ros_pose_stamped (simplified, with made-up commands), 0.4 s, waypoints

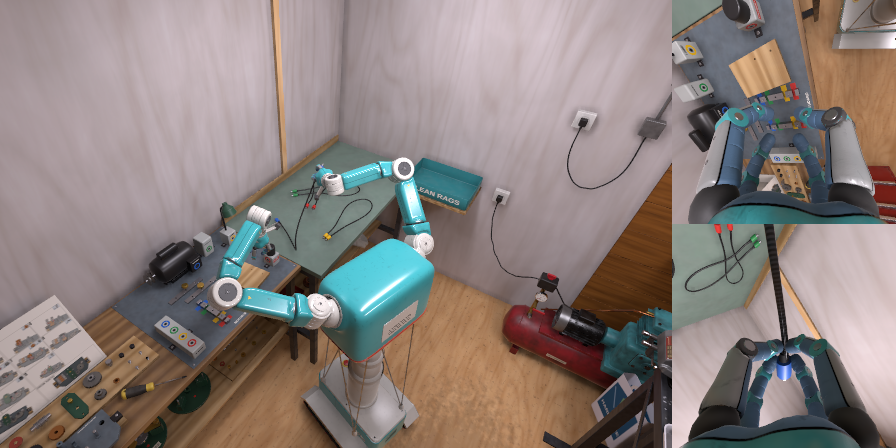R 534 -126 1279, 88 -33 -34, 38 5 92, 14, tips 0 -10 122, 11 0 122, 0 18 124, -18 0 124. L 399 290 1154, 24 1 -97, -69 -70 -18, 34, tips 0 24 123, 23 0 123, 0 -24 123, -24 0 123. Base. Camera -589 772 2226, 56 -51 -65, -65 -76 4
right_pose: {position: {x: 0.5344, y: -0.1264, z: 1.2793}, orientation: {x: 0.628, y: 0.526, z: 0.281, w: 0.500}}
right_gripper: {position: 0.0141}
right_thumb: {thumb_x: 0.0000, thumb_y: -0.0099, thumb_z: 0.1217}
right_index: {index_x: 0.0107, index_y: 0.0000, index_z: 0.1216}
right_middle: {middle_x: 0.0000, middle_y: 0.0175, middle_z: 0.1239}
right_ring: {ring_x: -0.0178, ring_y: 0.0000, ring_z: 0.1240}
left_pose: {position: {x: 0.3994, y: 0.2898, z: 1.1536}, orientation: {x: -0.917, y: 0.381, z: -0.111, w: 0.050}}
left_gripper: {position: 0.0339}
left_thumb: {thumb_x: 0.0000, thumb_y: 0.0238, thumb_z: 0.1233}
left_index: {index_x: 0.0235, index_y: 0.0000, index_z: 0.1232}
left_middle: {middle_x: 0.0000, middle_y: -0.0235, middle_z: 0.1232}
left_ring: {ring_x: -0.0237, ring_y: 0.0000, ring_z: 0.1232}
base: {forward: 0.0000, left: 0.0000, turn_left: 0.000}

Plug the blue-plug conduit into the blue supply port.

right_pose: {position: {x: 0.5423, y: -0.1216, z: 1.3842}, orientation: {x: 0.489, y: 0.503, z: 0.508, w: 0.500}}
right_gripper: {position: 0.0000}
right_thumb: {thumb_x: 0.0000, thumb_y: 0.0108, thumb_z: 0.1076}
right_index: {index_x: -0.0195, index_y: 0.0000, index_z: 0.0987}
right_middle: {middle_x: 0.0000, middle_y: -0.0196, middle_z: 0.0975}
right_ring: {ring_x: 0.0193, ring_y: 0.0000, ring_z: 0.0975}
left_pose: {position: {x: 0.3998, y: 0.2896, z: 1.1535}, orientation: {x: -0.916, y: 0.383, z: -0.108, w: 0.048}}
left_thumb: {thumb_x: 0.0000, thumb_y: 0.0240, thumb_z: 0.1234}
left_index: {index_x: 0.0238, index_y: 0.0000, index_z: 0.1233}
left_middle: {middle_x: 0.0000, middle_y: -0.0233, middle_z: 0.1234}
left_ring: {ring_x: -0.0239, ring_y: 0.0000, ring_z: 0.1233}
base: {forward: -0.0007, left: 0.0000, turn_left: 0.000}
